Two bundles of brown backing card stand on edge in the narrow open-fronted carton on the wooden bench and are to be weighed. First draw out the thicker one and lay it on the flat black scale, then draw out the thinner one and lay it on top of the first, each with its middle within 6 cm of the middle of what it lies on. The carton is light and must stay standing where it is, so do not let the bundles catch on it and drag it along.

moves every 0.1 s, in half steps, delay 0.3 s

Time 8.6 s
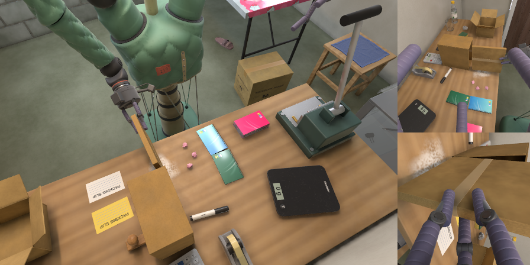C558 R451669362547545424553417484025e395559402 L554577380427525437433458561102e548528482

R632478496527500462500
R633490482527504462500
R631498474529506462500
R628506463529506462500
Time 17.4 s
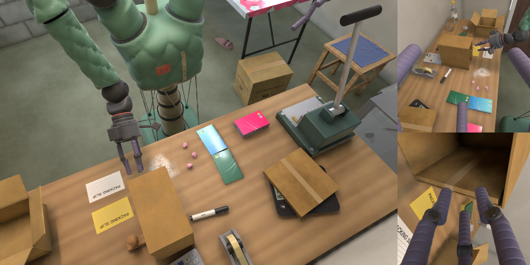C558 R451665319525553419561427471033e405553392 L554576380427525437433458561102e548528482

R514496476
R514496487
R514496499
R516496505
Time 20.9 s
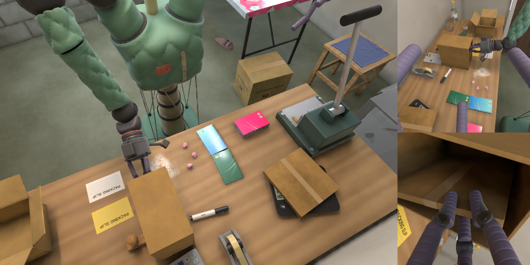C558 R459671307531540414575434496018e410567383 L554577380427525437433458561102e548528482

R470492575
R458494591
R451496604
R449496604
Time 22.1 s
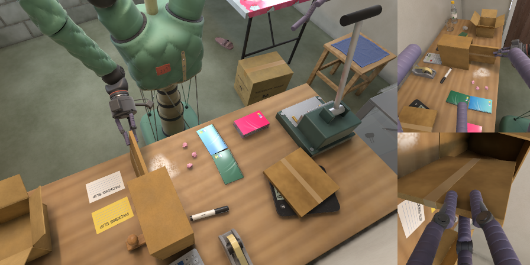C558 R442670349531540414575434496018e396562393 L554576380427525437433458561102e548528482

R557470538509500484500
R583458544513502478500
R604452549516502472500
R615450548519502467500
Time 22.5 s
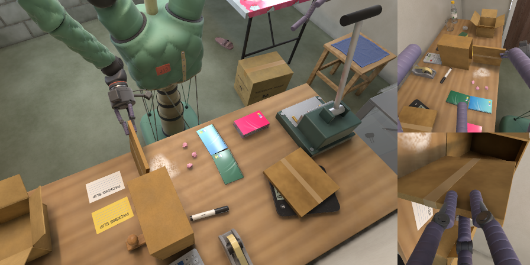C558 R442668357532541415573432494018e394562396 L554576380427525437433458561102e548528482

R620454540521502464500
R622462529523504460500
R620472516525504461500
R615480505526504459500
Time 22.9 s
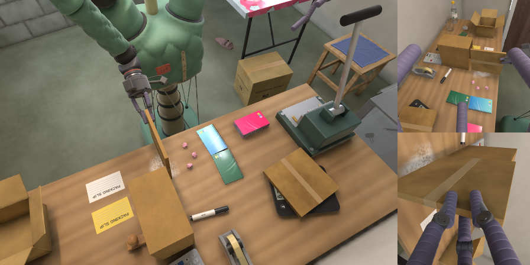C558 R459661365537545419561422485018e408553399 L554577380427525437433458561102e548528482

R609488492526504459500
R605498482526504459500
R599506472526504459500
R596510466526504459500
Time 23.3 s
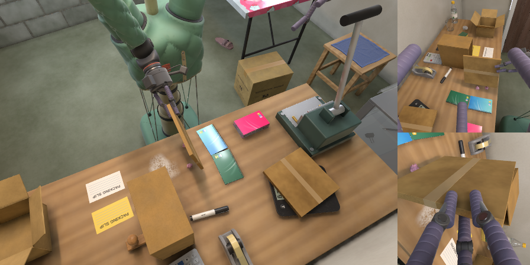C558 R480657367546548425541414470018e422546403 L555577380427525437433458561102e548528482

R594512462525502461500
R592514461525504461500
R593514459525504461500
R593514459526504459500
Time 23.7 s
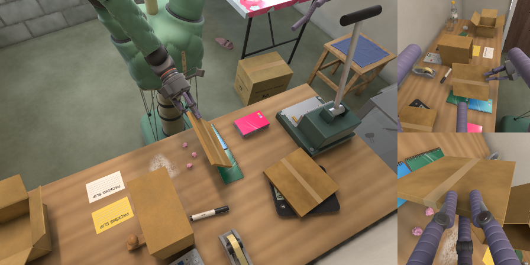C558 R498659362555548432520413455018e430548402 L555577380427525437433458561102e548528482

R592512461526504459500
R590512460526504459500
R591512458524504458500
R591514458526504459500
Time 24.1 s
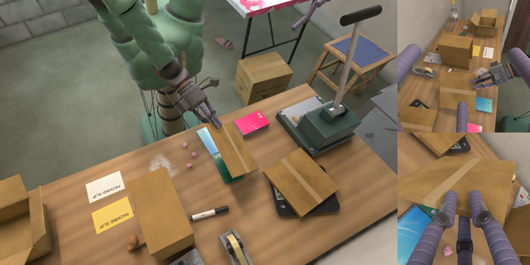C558 R515662355564545438499419441018e437554398 L555577380427525437433458561102e548528482

R593514459526504459500
R593514459525504461500
R599518461525506461500
R608524461524506463500
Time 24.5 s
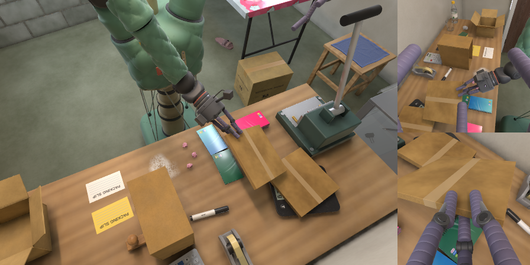C558 R531664348572539443480432429018e445563393 L555577380427525437433458561102e548528482

R612532466520504465500
R608536473517502471500
R587532481512502479500
R563522488506502485500
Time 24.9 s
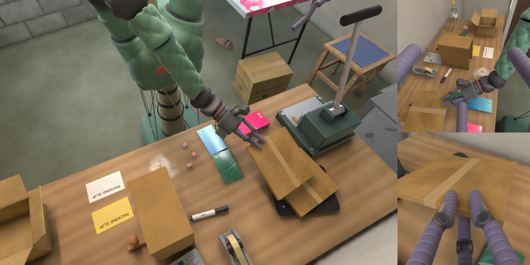C558 R550668342578531446465450421018e455574391 L555577380427525437433458561102e548528482

R534512494
R511504497500500496500
hold
hold
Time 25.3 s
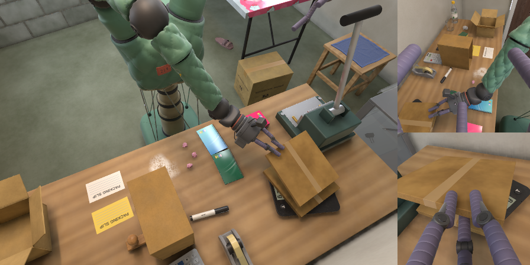C558 R565674339581526447459461418018e465588391 L555577380427525437433458561102e548528482

hold
hold
hold
R496494500
R494494499
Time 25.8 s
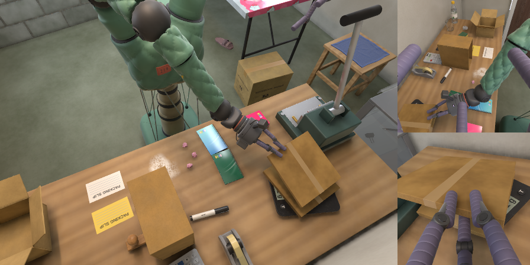C558 R566675339581526448459462417018e467590391 L555577380427525437433458561102e548528482

hold
hold
hold
R496510502
R498524503499500497508
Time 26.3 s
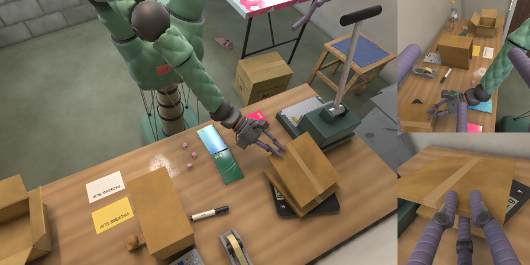C558 R566675338581526447459462417018e466590391 L555577380427525437433458561102e548528482

R498536503
R497536501500502500519
R496534502509502505500
R495532504519500511534
R497536505528500516500
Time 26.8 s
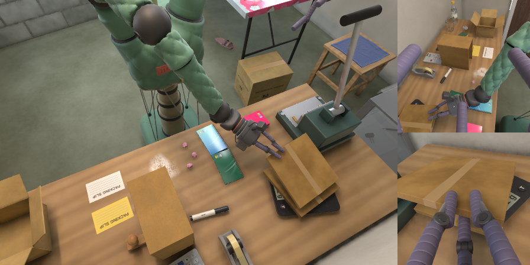C558 R566679339581525448459462417018e467593391 L555577380427525437433458561102e548528482

R497540501530500520514
R500540496530500520500
R501534494529500517500
R497526501519500511500
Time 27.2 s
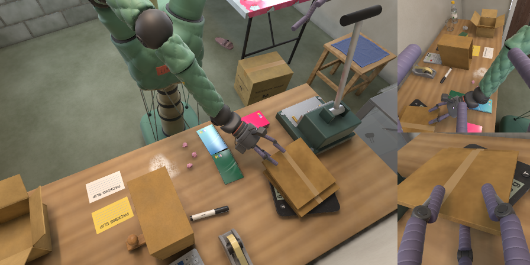C558 R566685339579534450460467415053e468595390 L555576380427525437433458561102e548528482

R491514508510500506500
R475494520
R459476527502500501508
R448454530
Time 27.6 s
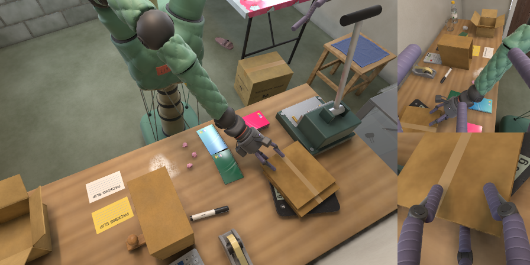C558 R566692338575550457463478410055e469595389 L555577380427525437433458561102e548528482

R444440532500500500518
R439426537
R436416539500500500519
R434406538
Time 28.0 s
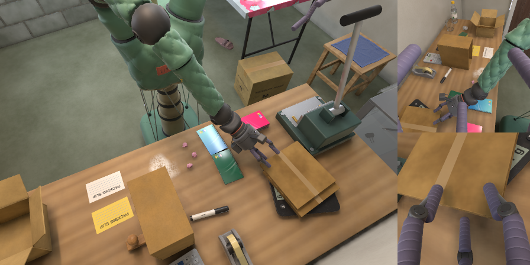C558 R561690341574551457463479410055e466589389 L555577380427525437433458561102e548528482

R437402537500500500516
R441402533
R448410530500498500508
R458426524
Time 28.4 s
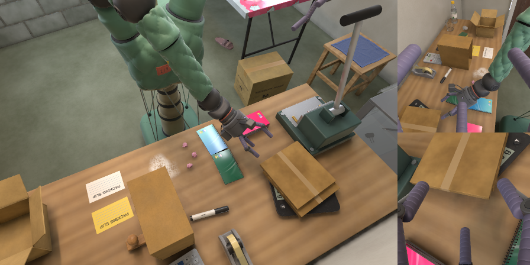C558 R550677348574551457463478410085e458573391 L555577380427525437433458562102e548528482

R468446519
R482468511
R491482504
hold
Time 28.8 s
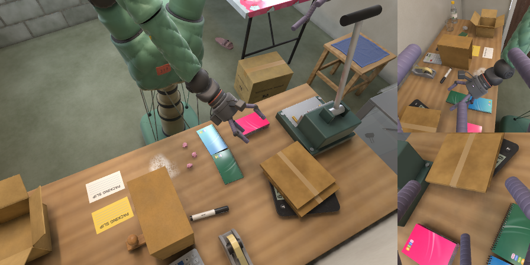C558 R542662353575551457463478410100e449558395 L555576380427525437433458562102e548528482

hold
hold
hold
hold
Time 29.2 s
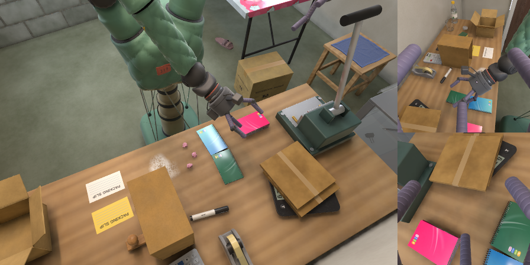C558 R540658354575551458463478409100e446555396 L555577380427525437433458561102e548528482

hold
hold
hold
hold
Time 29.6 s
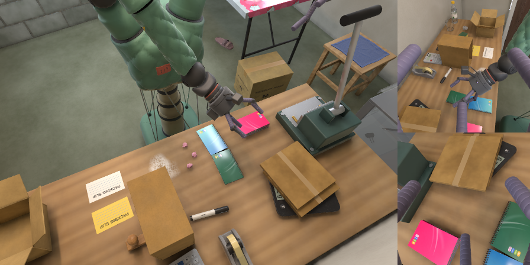C558 R540658354575551458463478409100e446555396 L555577380427525437433458561102e548528482

hold
hold
hold
hold
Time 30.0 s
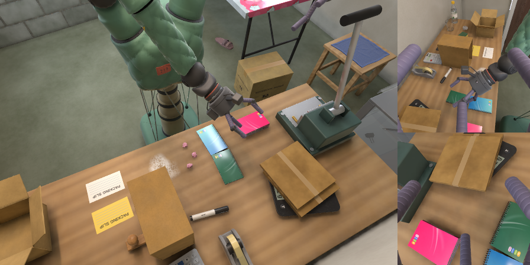C558 R540658354575551458463478409100e446555396 L555577380427525437433458561102e548528482

done
